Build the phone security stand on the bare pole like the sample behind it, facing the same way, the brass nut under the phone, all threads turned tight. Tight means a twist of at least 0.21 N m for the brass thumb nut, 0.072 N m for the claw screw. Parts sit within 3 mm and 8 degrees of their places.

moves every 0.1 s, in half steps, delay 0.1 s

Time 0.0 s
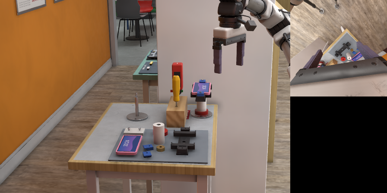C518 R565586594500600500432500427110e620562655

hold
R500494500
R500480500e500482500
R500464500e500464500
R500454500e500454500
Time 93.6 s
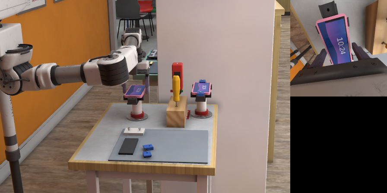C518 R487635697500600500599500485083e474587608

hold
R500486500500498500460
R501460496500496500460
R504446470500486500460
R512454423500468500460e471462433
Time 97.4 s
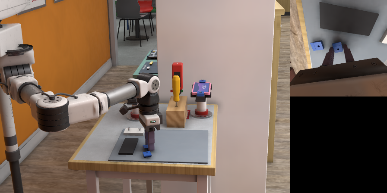C518 R500660617500600501475499597026e434604555

hold
R500486502
R499464504500502500500e505488503
R493442523500514500500e513478507
R483432550500532500500e525472516
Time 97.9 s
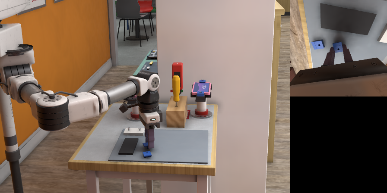C518 R500655617500600501476499597025e434601556

R478430575500554500500
R473436588500576500500
R472442594500588500500
R472444594500594500500
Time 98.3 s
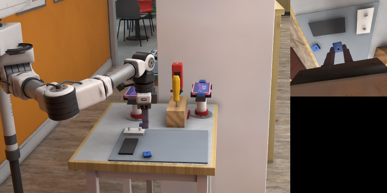C518 R495642633500600500519500598025e443594562

R472444594502596500500
R470444596502596500500
R470446596502596500500
R471450598502594498500
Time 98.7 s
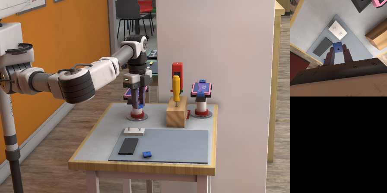C518 R489630652500600500576500565025e454583573

R472470594502594498500
R474496586500592500500
R480520563502578500500
R491532531502556500500
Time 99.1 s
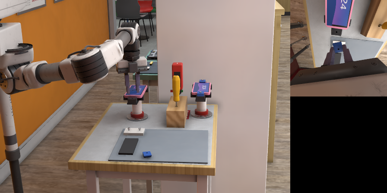C518 R484626670500600499600500506025e461574585

R498530508502532500500
R500516500500514500500
hold
hold
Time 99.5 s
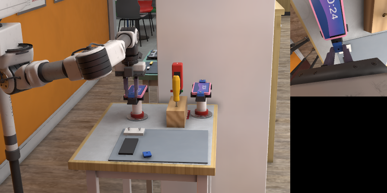C518 R483631673500600500599500485025e461575586

R500500498
hold
hold
R500500498
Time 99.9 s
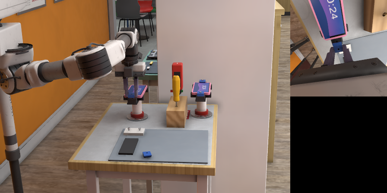C518 R483631672500600500599500486025e461575586

hold
hold
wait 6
R500500502
hold
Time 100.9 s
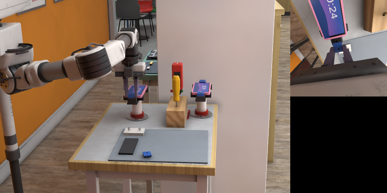C518 R483631672500600500599500486025e461575585

hold
hold
R501500513
R501502525
R501504525
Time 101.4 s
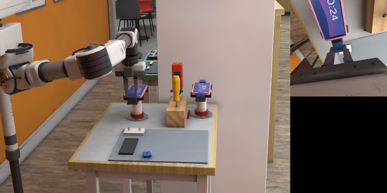C518 R484631674500600500599500485025e462575586

R501506516
R501506506
R500508502502500500500
R500510500
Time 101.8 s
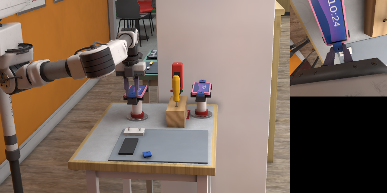C518 R484632677500600500599500486025e464575589

R500514500
hold
hold
hold
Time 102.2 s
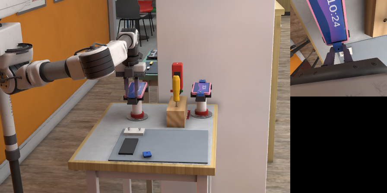C518 R484632677500600501599500486025e464576589

hold
hold
hold
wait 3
R500508502
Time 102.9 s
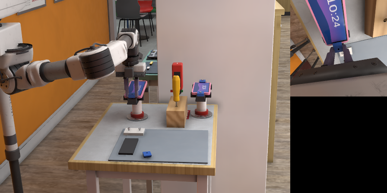C518 R484632677500600501599500486025e464576589

hold
R500508502
R500508500
R500506500
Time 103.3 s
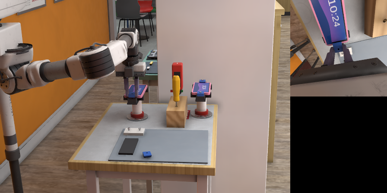C518 R484632677500600501599500486025e464576589

R500504500
R500500500
R500496500
R498492500
R498492498
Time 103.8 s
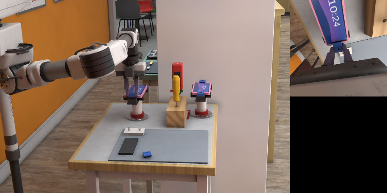C518 R484631677500600500599500486025e464575589

hold
hold
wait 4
R500504500
R500506500500502498500
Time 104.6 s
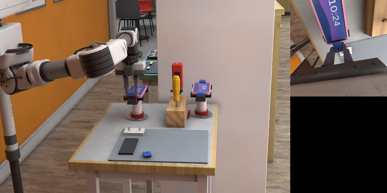C518 R484630677500600500599500486025e463575589

R500508500
R500508500
R500508500
R500508500
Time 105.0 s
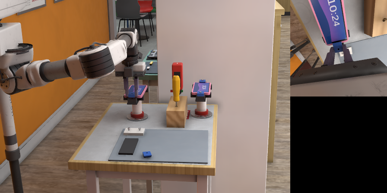C518 R484632677501600500599499485025e463575589

R500508500
R500508500
hold
R500502500
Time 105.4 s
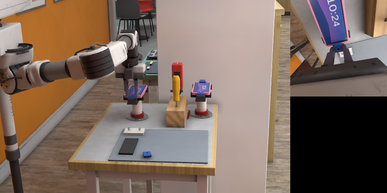C518 R484633677501600500599500485025e464576589

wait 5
R502502500500500500513
hold
hold
hold
hold
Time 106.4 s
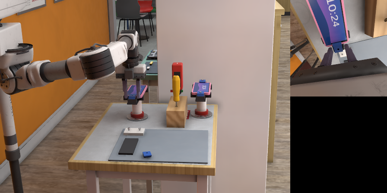C518 R484634677500600500599500485038e464576589

hold
R500486498
R499460496
R505450468500496500500
R514462423500494500500
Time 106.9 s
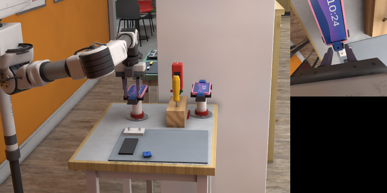C518 R484629676501600500599500485038e462573587

R524490388498490502500
R525516374500488502500
R525536374500486502500
R525546374498484500500
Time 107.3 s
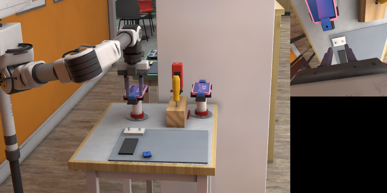C518 R488628654500600501600500492038e449578570

R524550376498484500500
R524550378498484500500
R524550378498486502500e435542448
R524550376498486500500
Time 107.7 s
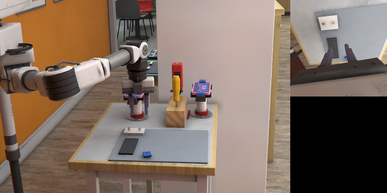C518 R492638628500600500600500504038e435586557

R523548382500486500500
R520546396500486500500
R514544423498488500500
R508540453498490500500
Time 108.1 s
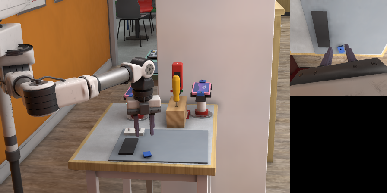C518 R496648606500600500599500514038e425593551

R505528478
R502512492
hold
hold
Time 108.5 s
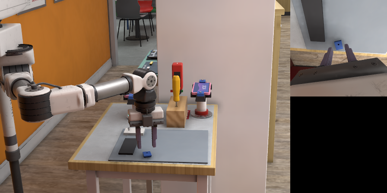C518 R497653601500600500599500517038e424595550

hold
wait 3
R500520502500498500500
R499538504
R500542502500498500500
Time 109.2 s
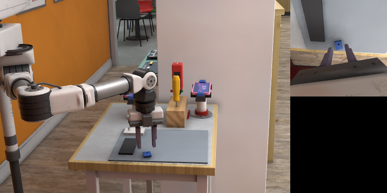C518 R497655602500600500598500518038e424596550

R500530500
R500516500
hold
hold
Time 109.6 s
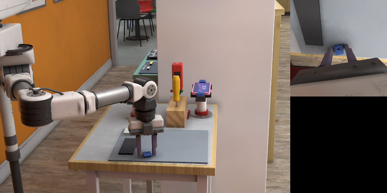C518 R497660602500600500598500518038e424598550

hold
R500500500500500500462
hold
hold
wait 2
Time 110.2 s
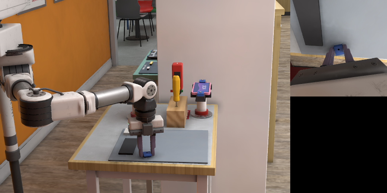C518 R497660602500600500598500518026e424598550

hold
R500486500
R500462500
R499434514
R498410538500502500500
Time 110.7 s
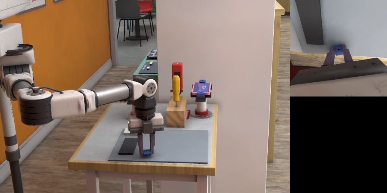C518 R497655602500600500598500518025e424594550

R496404567500504500500e535458520
R495414591500506500500
R491432609502508500500
R491448621502510500500
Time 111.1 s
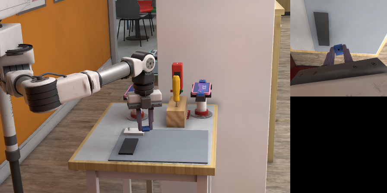C518 R496637617500600499599500515025e433586556

R492458625500510500500
R491466629500510500500
R491472629502510500500
R491478629502510500500
